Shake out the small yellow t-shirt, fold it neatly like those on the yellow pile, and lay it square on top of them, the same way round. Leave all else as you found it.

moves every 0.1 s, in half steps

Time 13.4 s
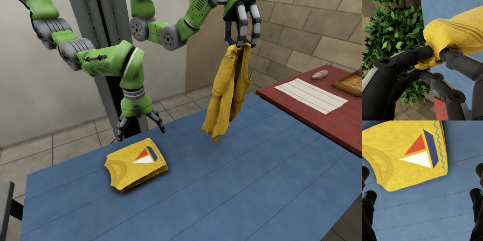C543 R469606352500600500596500529126t518426647i518574647m482574647r482426647e410558400 L548537373520571432479570568001t518523645i518506642m482493648r482502647e495553442

hold
hold
hold
hold
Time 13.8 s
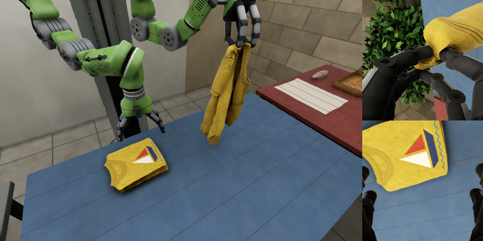C543 R469606352500600500596500529126t518426647i518574647m482574647r482426647e410558400 L548537373520571433479570568001t518523645i518506642m482493648r482502647e495553442

hold
hold
hold
hold
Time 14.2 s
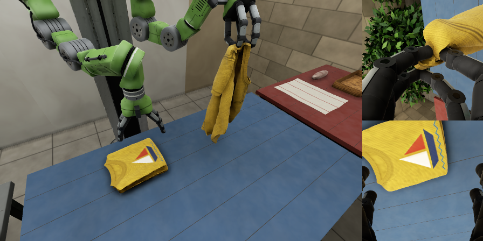C543 R469606352500600500596500529126t518426647i518574647m482574647r482426647e410558400 L548537373520571433479570568001t518523645i518506642m482493648r482502647e495553442

hold
hold
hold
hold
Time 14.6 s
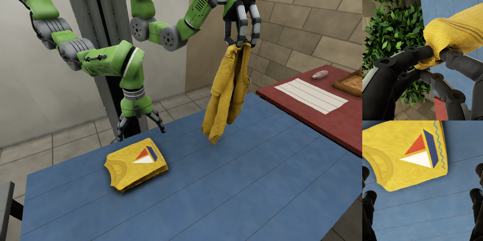C543 R469606352500600500596500529126t518426647i518574647m482574647r482426647e410558400 L548537373520571433479570568001t518523645i518506642m482493648r482502647e495553442

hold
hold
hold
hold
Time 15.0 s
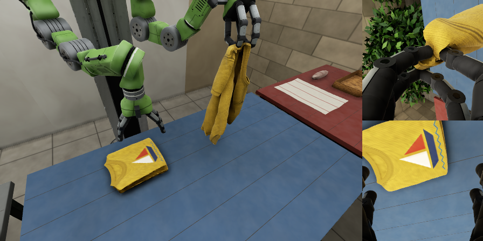C543 R469606352500600500596500529126t518426647i518574647m482574647r482426647e410558400 L548537373520571433479570568001t518523645i518506642m482493648r482502647e495553442

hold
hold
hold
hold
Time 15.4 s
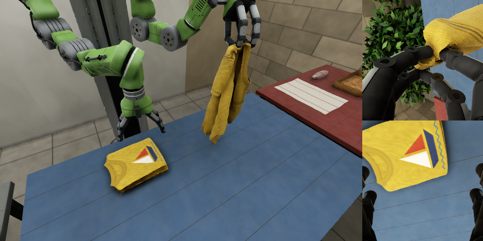C543 R469606352500600500596500529126t518426647i518574647m482574647r482426647e410558400 L548537373520571433479570568001t518523645i518506642m482493648r482502647e495553442

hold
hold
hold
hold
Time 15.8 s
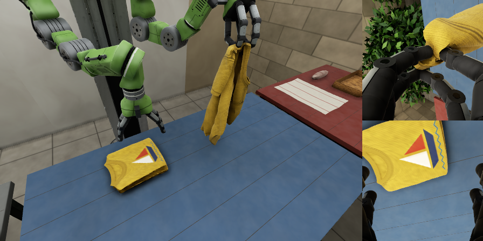C543 R469606352500600500596500529126t518426647i518574647m482574647r482426647e410558400 L548537373520571433479570568001t518523645i518506642m482493648r482502647e495553442

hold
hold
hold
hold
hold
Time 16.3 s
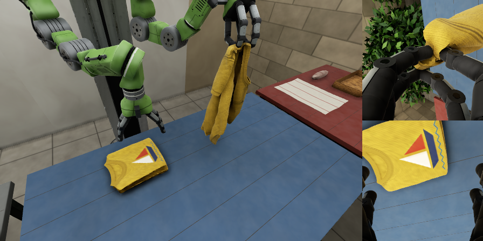C543 R469606352500600500596500529126t518426647i518574647m482574647r482426647e410558400 L548537373520571433479570568001t518523645i518506642m482493648r482502647e495553442

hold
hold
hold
R490498501498496498500 L498500504503510490500
R480494500496494496500t500501500i500499500m500499500r500501500 L496500504506518481500
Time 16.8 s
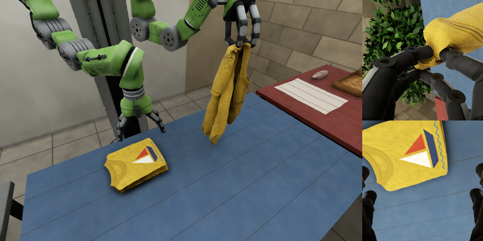C543 R468606351501600500595500530126t518426647i518574647m482574647r482426647e410559400 L548537374520571433483570569001t518523645i518506642m482493648r482502647e495553442

R474494501496492496500 L495500506507522477500
R474494499494492495500 L495500506509522477500
R474494499494490495500 L495500506509522477500
R472494499495490493500t500501500i500499500m500499500r500501500 L496500504509522477500
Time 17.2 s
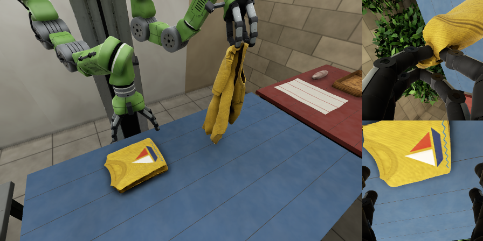C543 R463604351505600496593497536126t518427647i518573647m482573647r482427647e404561403 L548537374521572433507567574001t519522645i518506642m482493648r482502647e496554441

R470492499495490493500i500500499m500500499r500500499 L497500506509522477500
R470492499494490495500i500499500m500499500r500501500 L495500506509522477500
R470492501494490495500i500501500m500501500r500499500 L495500506509522477500
R468494500495488493500i500500501m500500501r500500501 L495500506509522477500
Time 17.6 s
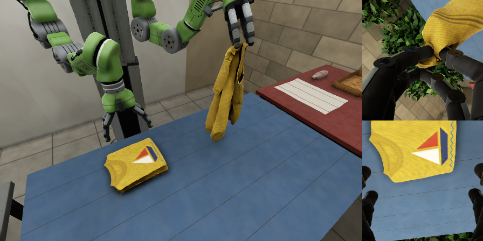C543 R457602350510599492590495543126t518428647i518572647m482572647r482428647e398564406 L547537375523572434531558575000t519522645i518506642m482493648r482502647e496555441

R466492498495488493500i500499500m500499500r500501500 L498500504508522479500
R466492498495488493500i500499500m500499500r500501500 L498500504508522479500
R466492498495488493500t500505501i500494502m500494502r500506502 L497500506507522477500
R464490498495488493500t500501500i500499500m500499500r500501500 L495500506507522477500
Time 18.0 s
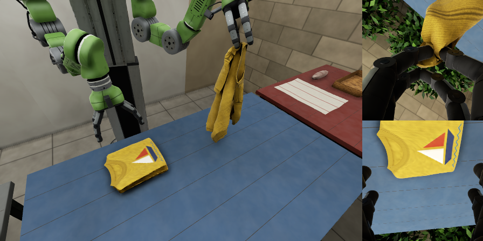C543 R450600350516598490585492552125t518429647i518570647m482570647r482430647e392567409 L547537375524572435552547571000t519522645i518506642m482493648r482502647e497556440

R464490498493488493500t500503501i500495501m500495501r500505501 L495500506509522477500
R464490500493486493500t500499500i500501499m500501499r500499499 L495500506509522477500
R462492500495486493500t500503501i500497501m500497501r500503501 L497502506509522477500
R462490498495488493500t500499499i500503499m500503499r500497499 L497502506509522477500e496500504
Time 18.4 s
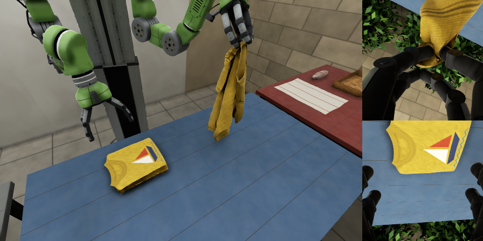C543 R443597349523597487579490560121t518431648i518568648m482568648r482432648e385569413 L547537376526572435570532563000t519522645i518506642m482493648r482502647e497558440

R462490498493488491500t500499499i500502499m500502499r500498499 L498500504509522477500
R460492497493486491500t500499499 L496500504508522479500
R460492497493486493500i500500499m500500499r500500499 L495502506508522479500
R460490497493486493500t500501500i500501500m500501500r500499500 L497500506509522477500e496504504
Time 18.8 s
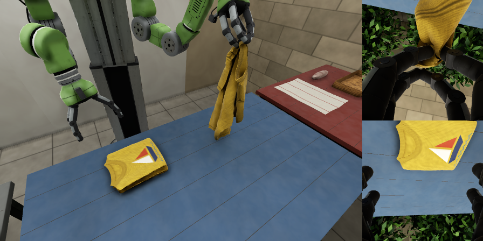C543 R435595348530594484572489569122t518431647i518569647m482569647r482431647e380570417 L546537377527571435584516552000t519522645i518506642m482493648r482502647e496558440

R460490497493486493500i500499500m500499500r500501500 L497500506509522477500
R462490498493486491500 L496500504509522477500
R462490498493486491500t500505501i500492502m500492502r500508502 L498502504509522477500e496502502
R460490497493486493500t500501500i500499500m500499500r500501500e485508510 L498502504510522479500
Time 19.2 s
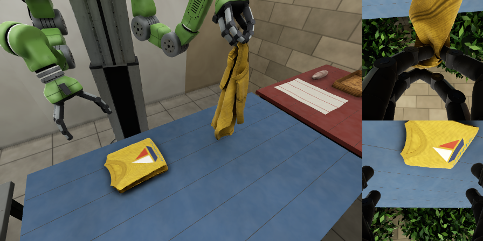C543 R427592347538591483563488577118t518433647i518567647m482567647r482433647e375570421 L546537377528571435593497537000t519522645i518506642m482493648r482502647e495559441

R460492497493486493500t500503501i500496501m500496501r500504501 L497502506510522479500e494494503
R462492498493486491500t500499499i500502499m500502499r500498499 L497500506511522477500
R462488496493486491500t500502501i500497501m500497501r500503501 L497498506511522477500
R460492497493486493500t500499499i500501499m500501499r500498499 L496502504512522479500
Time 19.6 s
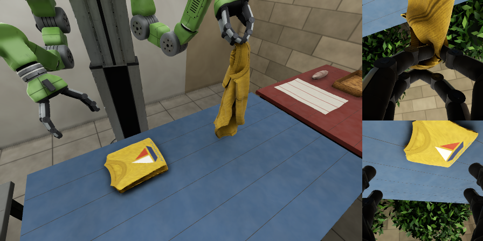C543 R419590347545588482554489584115t518434647i518565648m482565648r482435648e372571423 L546537378529571436596479520000t519522645i518506642m482493648r482502647e495559441

R462490498493488493500i500501499m500501499r500499499 L498500504512522479500
R462490498495488493500t500499499i500503499m500503499r500498499 L498500504510522479500
R462492498495486493500i500501500m500501500 L498500504510522479500
R464492498493486491500t500502500i500499500m500499500r500501500 L498502504511522477500
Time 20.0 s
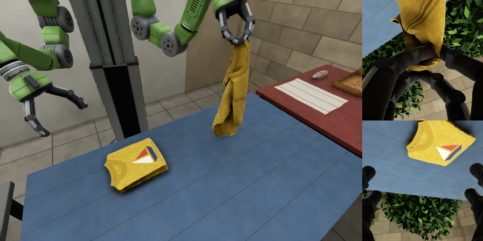C543 R411587346551584483545491589117t518434646i518567647m482567647r482434647e370571424 L546537379530572437593463502000t519522645i518506642m482493648r482502647e495559440

R464492496493488491500t500501500i500499500m500499500r500501500 L497502506511522477500
R464492496495488493500i500499500m500499500 L495500506510522479500
R466492498495488493500 L498500504510522479500
R466490498493488493500e493504489 L498500504510522479500
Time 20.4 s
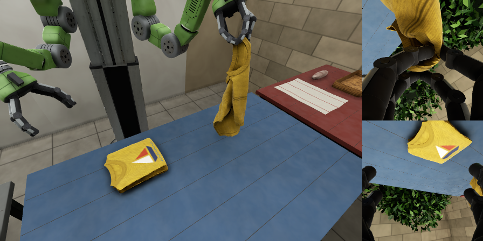C543 R404585345558580484535493593115t518435646i518565647m482565647r482435647e368570423 L545537379531572438584449484000t519522645i518506642m482493648r482502647e496560440

R468492498495488493500t500504501i500494501m500494501r500506501e493506487 L497502506513522477500
R468492496495488493500t500501500i500499500m500499500r500501500e492502485 L498502504513522477500
R468492496495490493500t500503501i500496501m500496501r500504501e491498489 L498500504510522479500
R470494499494490495500t500499499i500501499m500501499r500498499 L497502506510522479500
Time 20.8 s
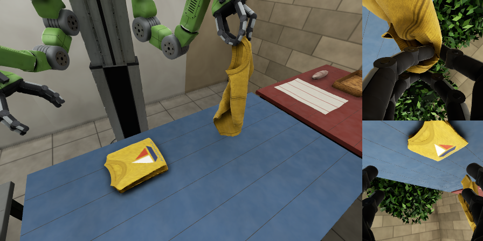C543 R397583344563576486527495596110t518437647i518562647m482562647r482438647e367570421 L545537380533572439571438466000t519522645i518506642m482493648r482502647e496561439

R472492499494490495500 L497500506510522479500
R474494499495490493500t500499500r500499500 L497500506510522479500
R474494499495490493500r500499500 L498500504510522479500
R476494497496492496500r500501500 L498502504511522477500
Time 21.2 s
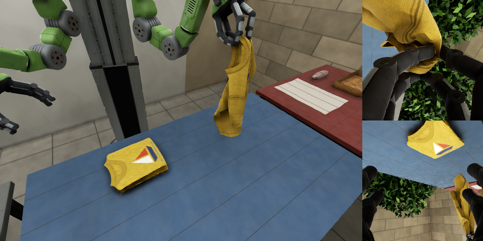C543 R391581344568573488519498598111t518436647i518563647m482563647r482437647e365569419 L545537381534571439553432450000t519522645i518506642m482493648r482502647e496562439

R476496497496492496500 L497502506511522477500
R480496500496492496500 L497502506510520479500
R488498501 L500500504507512489500
R496500502 L500500502502504496500
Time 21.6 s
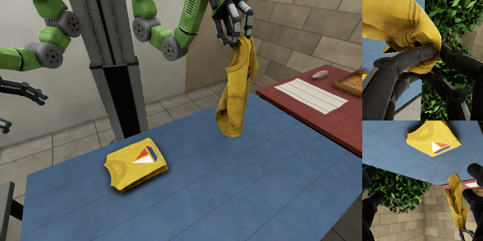C543 R388580343570570490514500599111t518437647i518563646m482563646r482438647e364566417 L544537381536571439537429439000t519522645i518506642m482493648r482502647e496563439

Rr500499500
hold
hold
hold
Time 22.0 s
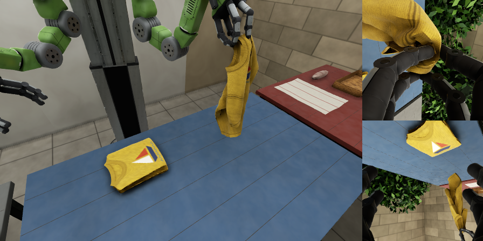C543 R387579343570571490515500599111t518437647i518563646m482563646r482437647e364566417 L545537381536571439536430439000t519522645i518506642m482493648r482502647e496563439

R498504502
hold
hold
R500502502
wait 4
L498502502
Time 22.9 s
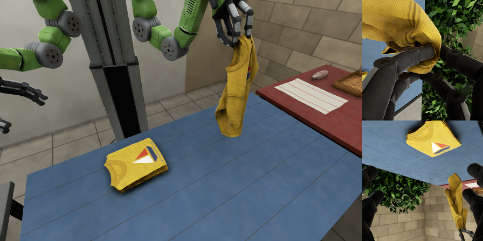C543 R387580343570571490515500599111t518437647i518563646m482563646r482437647e364567417 L545537381536571439536429439000t519522645i518506642m482493648r482502647e496563439

L496502502
L494500499 B500501501
L492500499 B501503501
L490502499500502500500 B501504502
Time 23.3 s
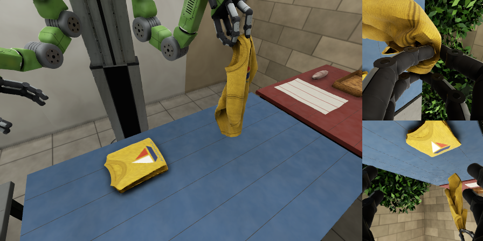C543 R388580343570571490514500599111t518437647i518563646m482563646r482437647e364567417 L544537381536571439536429439000t519522645i518506642m482493648r482502647e496563439

L490502497 B501504502
L487502494500502500500 B501505503
L483500494 B501506503
L481500494 B501507504
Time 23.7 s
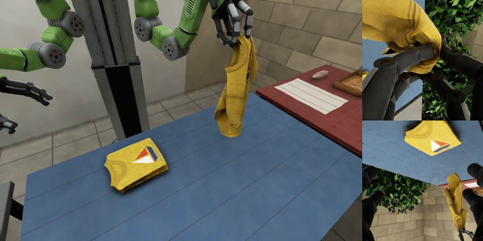C543 R392580343570571491513500599111t518437647i518563646m482563646r482437647e367567417 L544537381536571439536429439000t519522645i518506642m482493648r482502647e497563439

L479502494500502500500 B502508505
L477502493 B502509505
L475502491500502500500 B502510505
L473502491500504500500 B502510505
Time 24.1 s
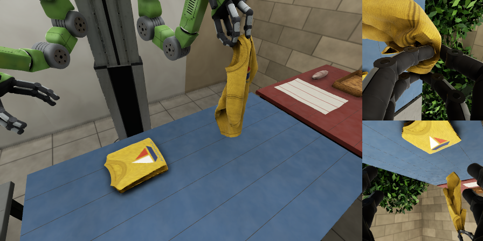C543 R398580343570571492512500599111t518437647i518563646m482563646r482437647e371567417 L544537381536571439536430439000t519522645i518506642m482493648r482502647e498563440

L471500491 B502511506
L469500488500502500500 B503512506
L465502486500504500500 B503512507
L465502486 B503513507
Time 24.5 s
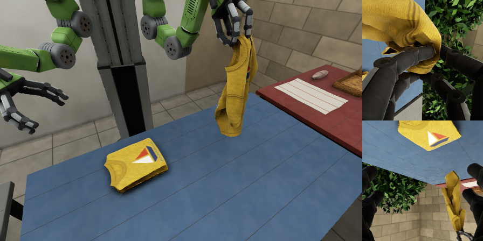C543 R405580344570571493510500600111t518437647i518563646m482563646r482437647e377567416 L544537381536571439536430439000t519522645i518506642m482493648r482502647e500563442

L465502486500504500500 B502514508
L461500487 B503515508
L461502487 B503514508
L459502485500504502500 B503515508
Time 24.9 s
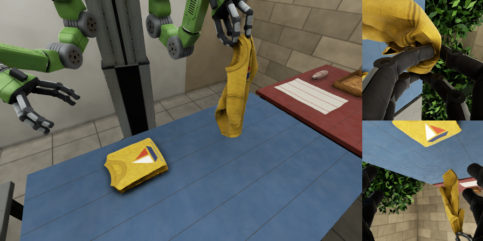C543 R415580344571571495508500600111t518437647i518563646m482563646r482437647e385567416 L544537382536571440536430439000t519522645i518506642m482493648r482502647e502563444

L458500483 B503516508
L458502483500504500500 B504516508
L460502483498504500500 B504516509
L456502483500504500500 B503516509
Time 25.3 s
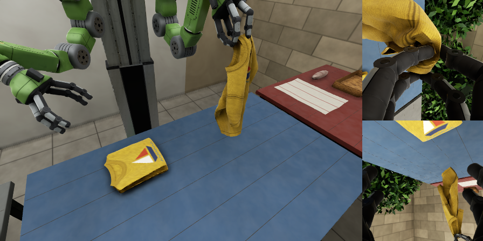C543 R425580345571571497505500600111t518437647i518563646m482563646r482437647e393567416 L545537382536571439536429439000t519522645i518506642m482493648r482502647e505564445

L456502483500504500500 B503517509
L453500485500504500500 B503517509
L455500485500504500500 B504517510
L456502483500506500500 B504517509
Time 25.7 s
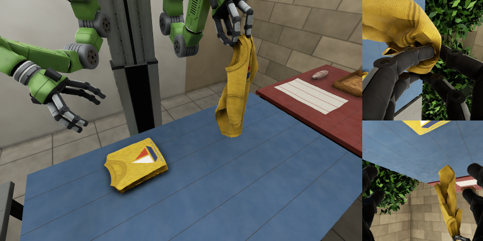C543 R436580346571571499502500600111t518437647i518563646m482563646r482437647e402567416 L545537382536571439536430439000t519522645i518506642m482493648r482502647e508563448

L456502481 B503517509
L456502481500504500500 B503517509
L454500483500504500500 B503517510
L453500485500504500500 B504517509
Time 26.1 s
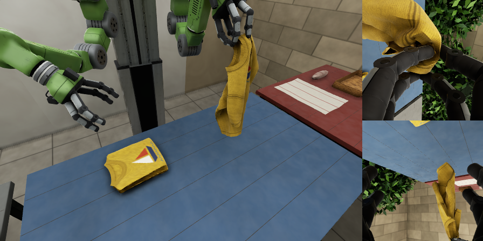C543 R447580348571571501499500600111t518437647i518563646m482563646r482437647e411567417 L545537382536571440536430439000t519522645i518506642m482493648r482502647e512563450

L457502485500504500500 B504516509
L458502483500504500500 B503516509
L458502481498504502500 B503516509
L457500485498504502500 B503516508
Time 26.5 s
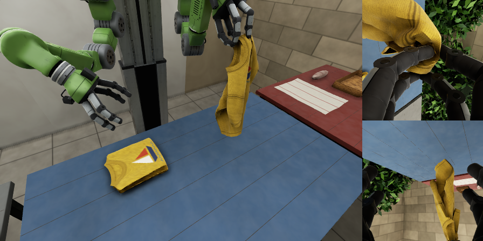C543 R457580349571571503497500600111t518437647i518563646m482563646r482437647e420567418 L545537382536571439536429439000t519522645i518506642m482493648r482502647e516563451

L461500487500504500500 B503515508
L461502486 B503514508
L463502486500504500500 B503514508
L463500486 B503514507
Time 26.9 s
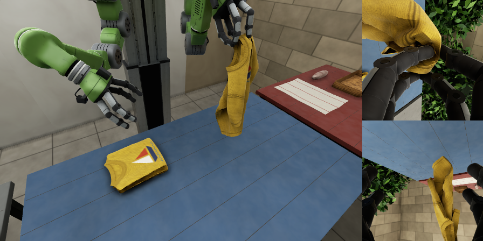C543 R465580351571571504495500600111t518437647i518563646m482563646r482437647e427567418 L545537382536571439536429439000t519522645i518506642m482493648r482502647e519563453

L465500486500504500500 B503513507
L467502488 B503512506
L469502488500502500500 B502511506
L471500491500502500500 B502511506
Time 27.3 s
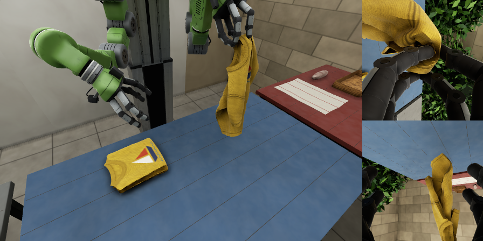C543 R474580353571571506492500600111t518437647i518563646m482563646r482437647e434567419 L545537382536571440536430439000t519522645i518506642m482493648r482502647e522562454

L473500491500504500500 B502510506
L475502491 B502510505
L477502491 B502509505
L479500494 B502508504
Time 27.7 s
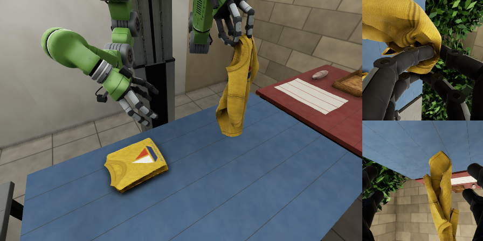C543 R480580354571571507491500600111t518437647i518563646m482563646r482437647e439567420 L546537382536571440536430439000t519522645i518506642m482493648r482502647e524562454

L482500496498502500500 B502506504
L484502496 B501506503
L484502496500502500500 B501505503
L488500497 B501504502
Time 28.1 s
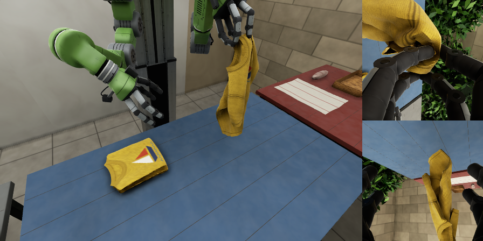C543 R483580355570571507490500599111t518437647i518563646m482563646r482437647e442567421 L546537382536571439536429439000t519522645i518506642m482493648r482502647e525562455

L492500499 B501503502
L494502499
L496502500 B500501500
hold
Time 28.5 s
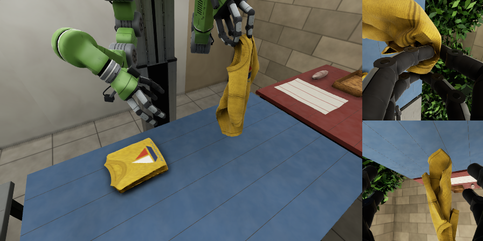C543 R484580355570571508490500599111t518437647i518563646m482563646r482437647e443567421 L546537382536571439536429439000t519522645i518506642m482493648r482502647e526562455

hold
hold
hold
hold
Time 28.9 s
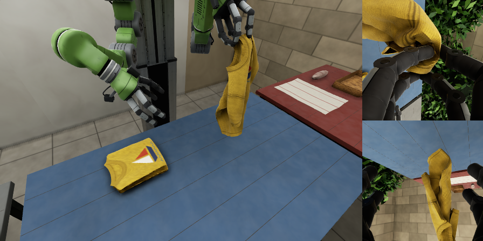C543 R484580355570571507490500599111t518437647i518563646m482563646r482437647e443567421 L546537382536571439536429439000t519522645i518506642m482493648r482502647e526562455

hold
hold
hold
hold
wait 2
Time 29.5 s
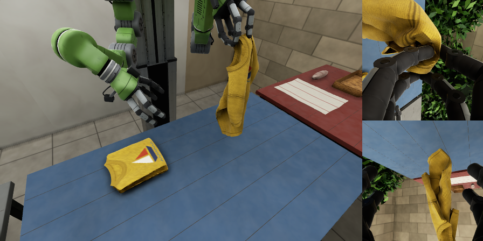C543 R484580355570571507490500599111t518437647i518563646m482563646r482437647e443567421 L546537382536571439536429439000t519522645i518506642m482493648r482502647e526562455

R509500507500502500500t500502500i500498500m500498500r500501500
R521500512500504502500t500504500i500494501m500494501r500505501
R526500517500504502500t500512501i500482502m500482502r500517502e507522511 Le500500502
R530500520500506502500t500503500i500497500m500497500r500503500
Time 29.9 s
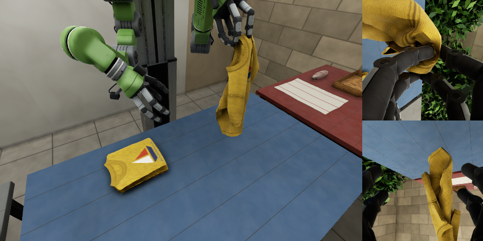C543 R488580357570571505493500600092t518444648i518552648m482552648r482446648e444569422 L545538382536571439536430439000t519522645i518506642m482493648r482502647e526562455

R532500520500506502500t500501500i500497500m500497500r500502500
R534498520500506502500t500506500i500490500m500490500r500509500
R536500522500506502500t500500499i500501499m500501499r500500499
R536500522500506502500t500503500i500496500m500496500r500504500
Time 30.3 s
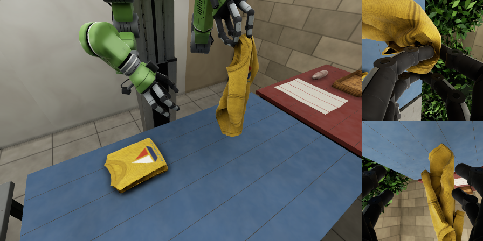C543 R496579362569573502497500600088t518446647i518550647m482550647r482449648e445575425 L545537382536571439536429439000t519522645i518506642m482493648r482502647e526562455

R537500524500506502500t500500499i500505499m500505499r500497499
R539500525500508502500t500502499i500500499m500500499r500500499
R539500525500508502500t500503500i500497500m500497500r500502500
R538498522500506502500t500508501i500488500m500488500r500510500
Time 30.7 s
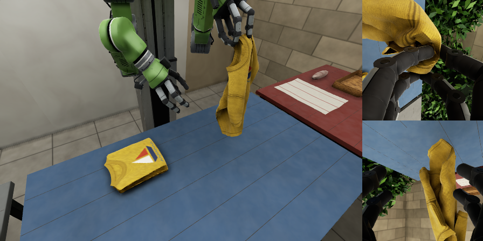C543 R504579366567574498503500600084t518449647i518549647m482549647r482450647e447579426 L546537382536571439536429439000t519522645i518506642m482493648r482502647e526562455

R538498522500506502500t500503500i500498500m500498500r500503500
R538500522502508502500t500506500i500492500m500492500r500508500
R536500522502506502500t500499500i500502500m500502500r500499500
R534500522500506502500t500499500i500496500m500496500r500503500
